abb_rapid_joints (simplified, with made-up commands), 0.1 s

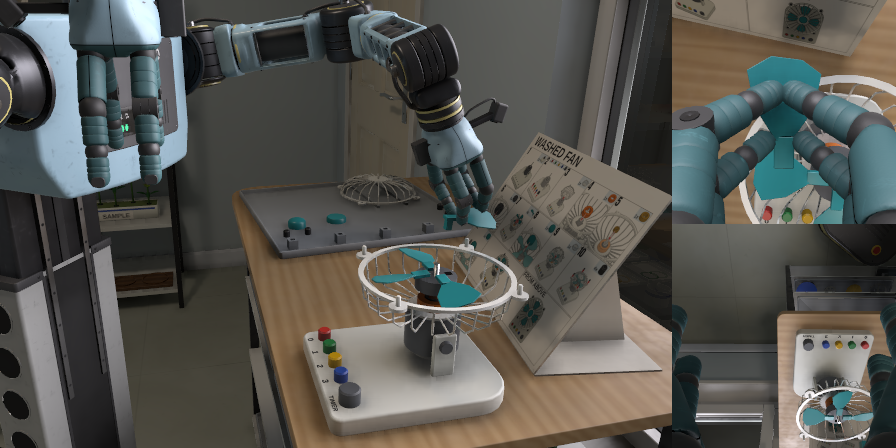R joints -15 111 46 121 -57 103 101, 343 -292 370, 0 0 -100, -57 82 0, 112, tips 19 -66 131, 19 66 131, -19 66 131, -19 -66 131. L joints 102 19 -101 79 -100 88 6, 583 107 225, 29 24 -93, 60 -80 -2, 0, tips 18 6 131, 19 -7 130, -19 -13 131, -19 14 131. Torso joints 734. Base. Camera 673 -687 483, -32 88 -34, 94 34 1
T_ROB_R: MoveAbsJ [-14.8,110.7,45.6,121.3,-56.8,102.7,101.2], v10, fine, tool0;
T_ROB_R: g_MoveTo 111.7;
T_ROB_R: Set_thumb [18.6,-65.9,131.1];
T_ROB_R: Set_index [18.6,65.7,131.2];
T_ROB_R: Set_middle [-18.6,65.7,131.2];
T_ROB_R: Set_ring [-18.6,-65.7,131.2];
T_ROB_L: MoveAbsJ [101.5,18.8,-101.2,79.0,-100.0,88.5,6.2], v10, fine, tool0;
T_ROB_L: g_MoveTo 0.0;
T_ROB_L: Set_thumb [18.5,5.8,130.7];
T_ROB_L: Set_index [18.6,-7.4,130.4];
T_ROB_L: Set_middle [-18.6,-13.3,130.7];
T_ROB_L: Set_ring [-18.6,13.7,130.8];
Set_torso [734.5];
Set_base [0.0,0.0,0.0];

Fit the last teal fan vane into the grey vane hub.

T_ROB_R: MoveAbsJ [-14.8,110.7,45.6,121.3,-56.6,102.7,101.3], v10, fine, tool0;
T_ROB_L: MoveAbsJ [98.9,7.2,-101.0,67.0,-100.6,87.2,5.7], v500, fine, tool0;
T_ROB_L: g_MoveTo 0.5;
T_ROB_L: Set_thumb [18.5,3.6,130.1];
T_ROB_L: Set_index [18.6,-3.7,129.4];
T_ROB_L: Set_middle [-18.6,-9.0,129.3];
T_ROB_L: Set_ring [-18.6,9.5,129.3];
